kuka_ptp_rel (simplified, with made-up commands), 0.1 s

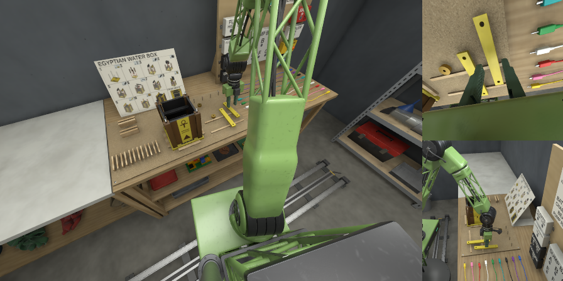R joints 10 26 126 -3 32 -20, 629 -109 41, -8 -2 -100, 22 -97 0, 36. Torso joints 546. Camera 12 177 599, 57 -15 -81, -25 -97 0

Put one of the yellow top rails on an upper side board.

; hold
